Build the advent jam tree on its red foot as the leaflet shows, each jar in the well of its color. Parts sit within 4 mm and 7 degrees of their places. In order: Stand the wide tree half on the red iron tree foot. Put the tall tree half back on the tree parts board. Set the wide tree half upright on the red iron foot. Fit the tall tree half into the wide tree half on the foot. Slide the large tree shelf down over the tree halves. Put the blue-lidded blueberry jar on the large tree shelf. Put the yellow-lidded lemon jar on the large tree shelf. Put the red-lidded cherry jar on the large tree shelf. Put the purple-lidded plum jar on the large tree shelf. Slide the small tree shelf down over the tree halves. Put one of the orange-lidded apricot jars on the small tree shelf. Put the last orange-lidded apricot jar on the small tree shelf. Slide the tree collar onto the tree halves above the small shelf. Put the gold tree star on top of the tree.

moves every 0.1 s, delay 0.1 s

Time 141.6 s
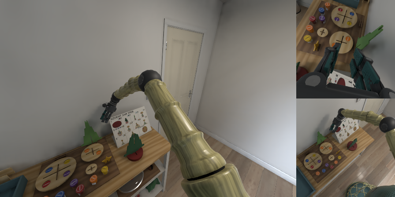C524 R402626427454582466441500581036e500529364

R448488504509500489500
R456491504507500491500
R462492503505501494500
R469493502503501497500
R475494502
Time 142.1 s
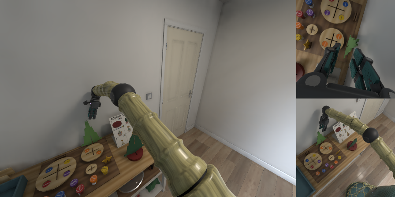C524 R376620429471593478441500581036e472544354

R482497502500500500500
R489499501
R494500501
R497499501
hold
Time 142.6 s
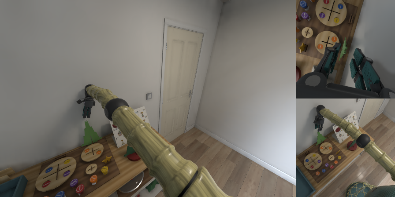C524 R367617430472594479441500581036e464561353

hold
hold
hold
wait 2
R501500500
R501500501
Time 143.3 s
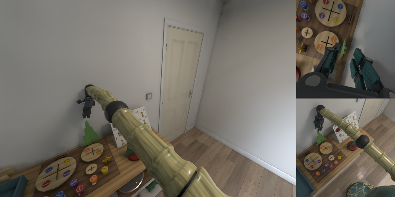C524 R367618430472594479441500581036e464563353

hold
hold
R500500499
hold
R500501499
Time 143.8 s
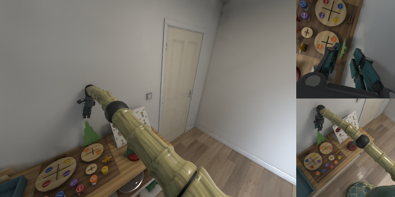C524 R367618430472594479441500581036e464563353

R499506499
R498513498
R496521496
R495524496
R495524497
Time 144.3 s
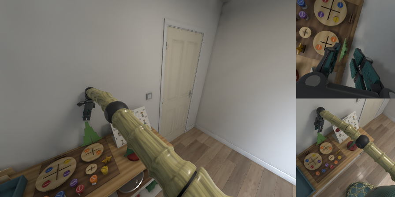C524 R366624429472594479441500581036e464564353

R496521497
R497517497
R498514497
R498512498
R498510499
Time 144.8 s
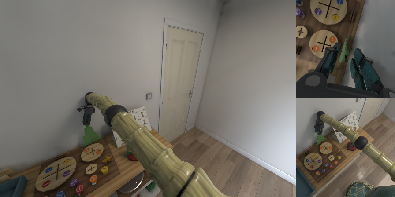C524 R364634428472594479441500581036e462569353

R498507499
R499504499
hold
hold
R500499500500500500464
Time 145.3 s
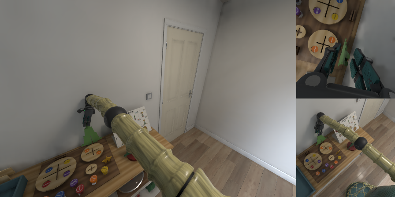C524 R363637427472594479441500581036e462571352

hold
hold
hold
hold
hold
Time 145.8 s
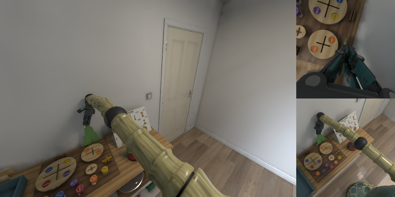C524 R363637427472594479442500581005e462571352

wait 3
R500498500
R500495500
R500490499
R500484499
R500479500
R500478500
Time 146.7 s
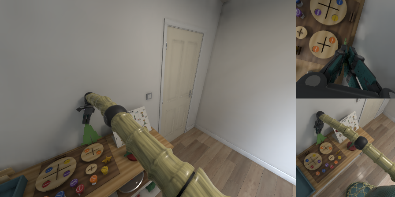C524 R363632427472594479442500581005e462569352

R500483500
R500489499
hold
hold
hold
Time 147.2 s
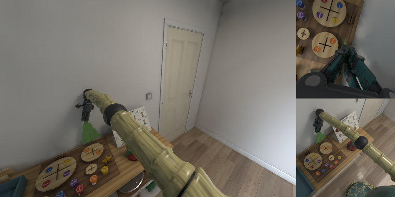C524 R363626427472594479441500581005e462566352

hold
R502497500
R503494499500501500500
R505489498500503500500
R507484498500505500500
R512474497500507500500
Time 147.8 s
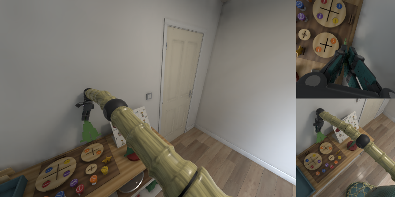C524 R365623427471593480444501583005e463560351

R517466496500510500500
R523458494500514500500
R528455492500518500500
R532454492500521500500
R536455491500523500500e528433474
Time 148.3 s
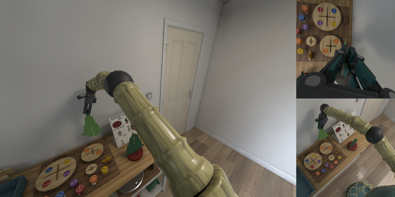C524 R376604424466593488467500594005e473526346

R541456490499525500500e528436468
R547458489499527500500e525439460
R553462487499528499500e523444455
R555468485500529499500
R558476485500529500500
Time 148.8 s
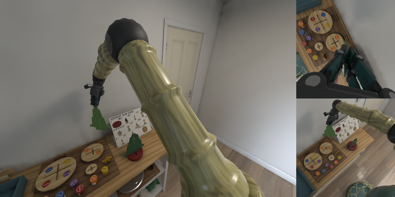C524 R400582418463593505516501599005e488492327

R560482486500528500500
R561489486499527499500
R562495485499527499500
R561498485500524499500
R558499486500521499500
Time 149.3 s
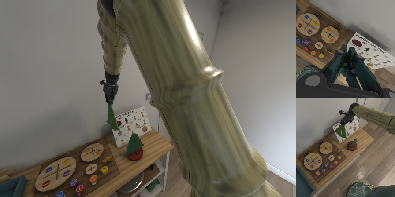C524 R433576410470593523563502578005e496472300

R552500488500517499500
R545501489500512499500
R538501491499507499500
R533500492499504499500e514492492
R527500494
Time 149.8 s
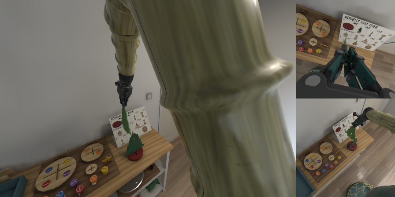C524 R459576404476593529580502560005e500465286

R524499495
R520500495
R516499495
R512500496
R509500497
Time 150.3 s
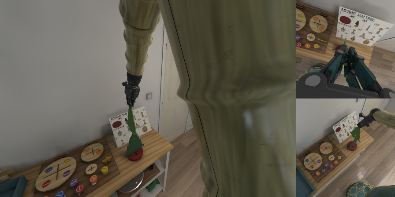C524 R470576401477593529580501560005e508462284

R506500499
R503499499
R501499499
hold
hold
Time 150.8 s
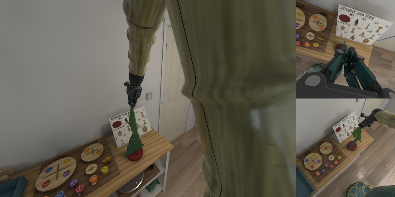C524 R473576401477593529580501560005e510461283

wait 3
R501500499
R501501499501500500500
R501502498
R501503498
R501503498
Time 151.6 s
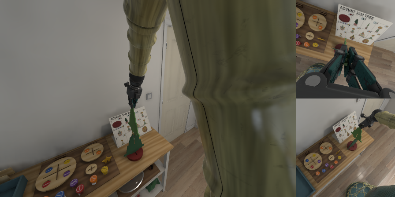C524 R473577400477593530580501560005e510461283

R501504498
R501504499
R500505499
R500505500
R500505500
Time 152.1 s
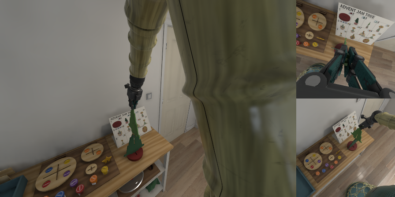C524 R473579400477593530580501560005e510461284

R499504500
R499503499
R500502499
R500501499
hold
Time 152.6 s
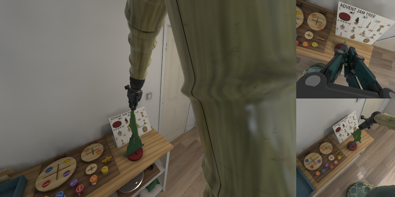C524 R473581400477593530580501560005e510462285

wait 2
R500500500501500500500
R499499499
hold
R500499499
hold
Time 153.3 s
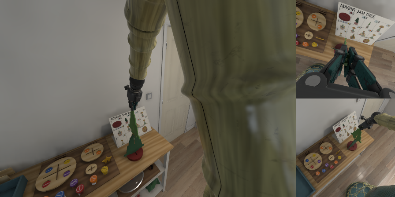C524 R473581400477592531580500560005e510462285

hold
R500503500
R499507500
R499514501
R499520501
R499524501
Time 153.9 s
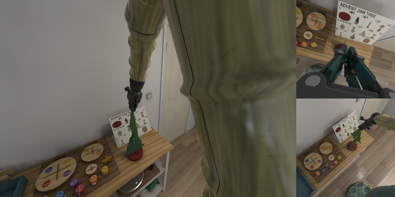C524 R473585400477592531580500560005e510462287

R499525501499500500500
R499526501
R499526501e504506521
R499525501
R499522501
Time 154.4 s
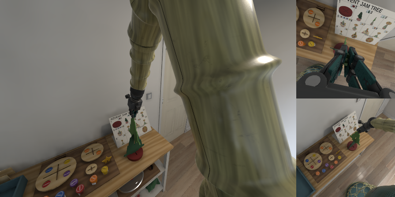C524 R473599401477593530580501560005e510465297

R500516500
R500509499
R500503499
hold
hold
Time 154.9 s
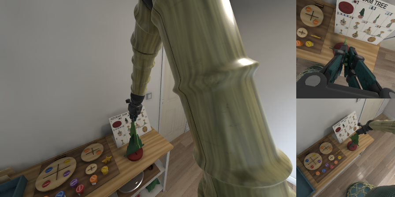C524 R472606401477593530580501560005e511467303

R499500499
R500501499
R501501498
R501502497501500501500
R501503497
R501504499
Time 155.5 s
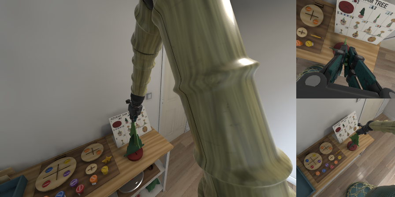C524 R473607400477592530580501560005e512467303

R500505500
R499505500
R499505500
R500504500
R500503499
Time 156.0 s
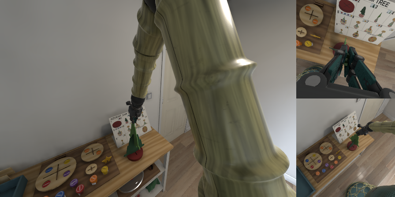C524 R473610400476592531580501560005e512468305

R500502499
hold
hold
hold
R500502500
R499505500
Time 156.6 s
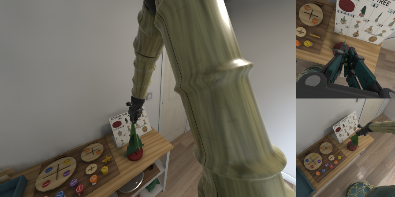C524 R473611400476592531580501560005e512468306

R499510501
R498515502499500499500
R497519504
R495521506498500499500
R495521507497500498500
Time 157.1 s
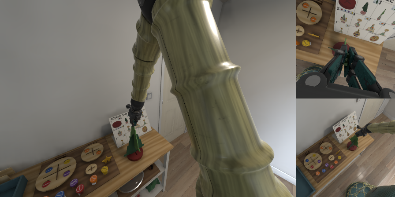C524 R472617401477593530580501560005e511471312

R495520507498500498500
R496518504499500498500
R498516503
R499514502500500499500
R499513501500500498500
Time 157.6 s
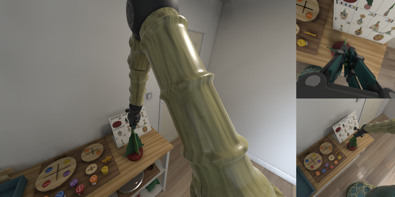C524 R470628404480594527580500560005e504478320

R499510501
R499506501
R499502500500500499500
hold
hold
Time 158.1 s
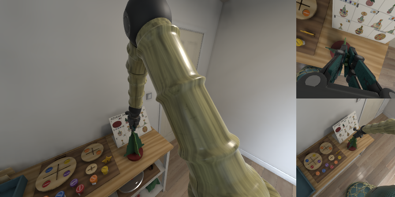C524 R469633405482595526580499560005e501481322

hold
R501502500
R501504500
R501504500
R500503500
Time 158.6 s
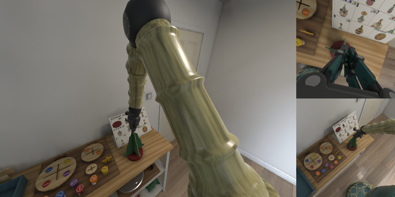C524 R469633405482595526580499560005e501482323

R499502500499500500500
R499501500499500501500
R500501500498500502500
hold
R500500500498500502500
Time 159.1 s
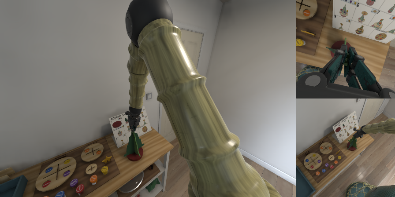C524 R470633405480595525580501559005e503481324

R499500499498501502500
R498501499499500502500
R499501499499499502500
R499500499498500502500
R499500500498501503500
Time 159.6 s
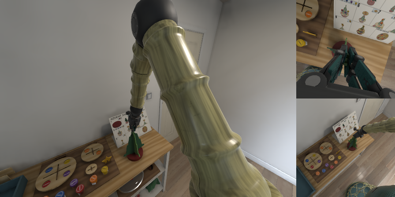C524 R470633405478595524580503559005e506481326

R499501499498500503500
R498501499497499503500
R498500499497500504500
R498500499497501504500
R498500499499500502500
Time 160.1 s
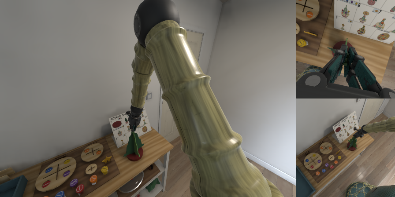C524 R470633405477595523580505559005e507481326

R498500499500499500500
R499499499501500498500
R500500500502501497500
R500500500
R500499500501500499500
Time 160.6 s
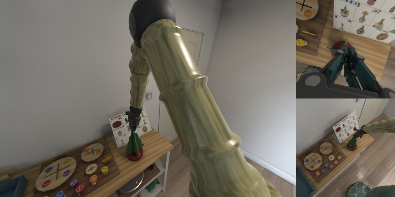C524 R469633405480595525581502559005e504481324

hold
hold
hold
R500500499
R500501499
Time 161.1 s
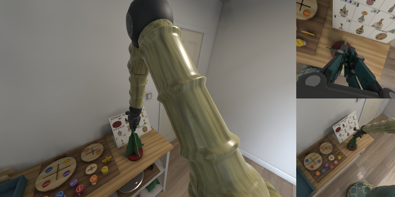C524 R469633405480595525581501559005e503481324

R500502499501500500500
R501503498
R501503498
R501503498501500501500
R501504498
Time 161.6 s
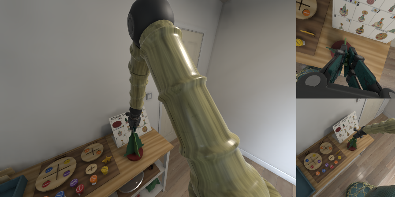C524 R470635405480595526581500559005e504482324

R501505498
R501505499
R500504499
R500502499
R500501499
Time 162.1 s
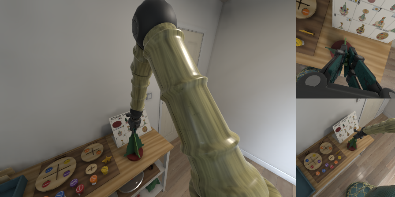C524 R470637404480594527581501559005e506482327

hold
hold
R500501500500500500500
hold
hold
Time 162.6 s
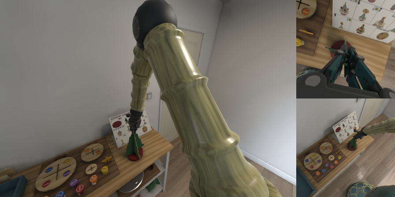C524 R470637404479594527581501559005e506482327

R500501500500500500522
hold
hold
hold
hold
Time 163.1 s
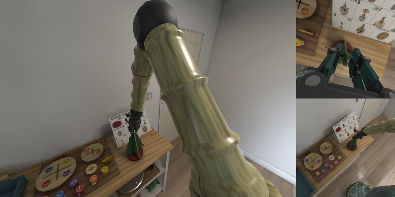C524 R470638404479594527581501559028e506483328

hold
hold
R500497500
R500494499
R501489498
R502484497
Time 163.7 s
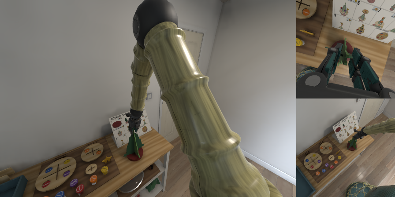C524 R470636404479594527581501559028e506482327

R502477496
R503473495
R503471494
R503472494
R503478496
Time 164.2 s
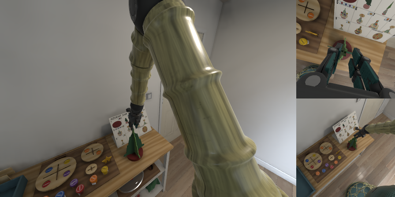C524 R472623401479594527581501559028e506475316

R502486498
R501494499
hold
hold
hold
R495503498501498499500
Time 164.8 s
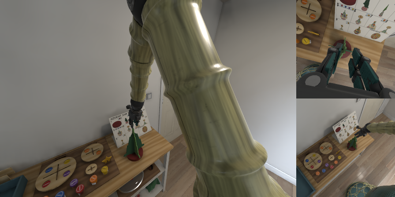C524 R473618401479594527581501559028e506472310

R490506496501496498500
R482511492502492497500
R474516489503487495505
R466522485505481492500e478511503
R459526482507476491500e474514503
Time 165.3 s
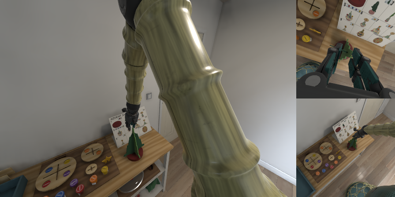C524 R466622397481594527573495569028e501474310

R457527481509472491500
R458527481510470491500
R460525483511471493500
R461524483512471494500
R463523484513470495500
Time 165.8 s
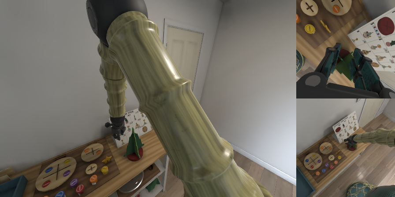C524 R444637388481592534528472592033e486483311

R463522484514470497500
R463523484514470499500
R464522485514470500500e491520520
R464522485514471501500
R463522484513471503500
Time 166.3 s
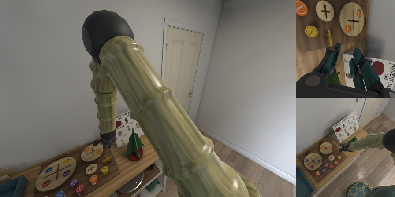C524 R424649379465584542475449582033e478492318

R462523483513470505500
R462524484513470506500e498533536
R461525483512470508500e498537536
R458525482511470509500e500542538
R457526481510471510500e501547540
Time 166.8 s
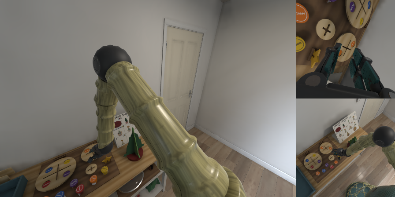C524 R403662370437570534445429544033e474508332

R458526482508473510500e500548537
R462524484506478509500
R467522485505483507500
R472518487503489505500
R477514490501495503500
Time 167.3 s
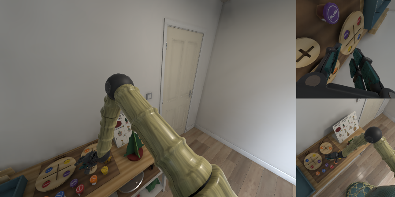C524 R381675360417555510445417508033e472532348

R483510493
R488508495
R492505498
R496503498
hold
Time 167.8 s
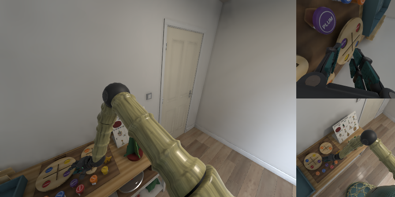C524 R372681357415553507447415505033e468540348

hold
hold
R499504500500499500500e497504499
R497509500e497509501
R494516500e501519509
R491522501e505527515
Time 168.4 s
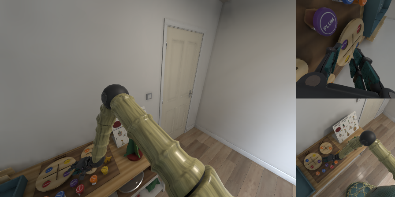C524 R371683356415553506447415504033e466542348

R489525501e500530511
R487523502
R485514501
R484507500
R487502501
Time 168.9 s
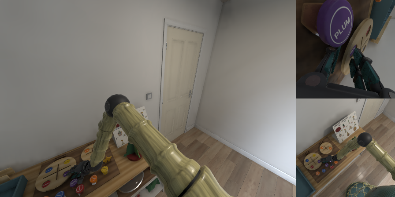C524 R365694357415553506447415504033e466555352

R489501500
R492499500
R495499500
hold
hold
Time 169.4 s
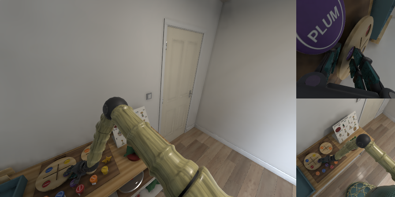C524 R359695358415553506447415504033e464558351

R501500500500500500467
R500500500
hold
hold
hold
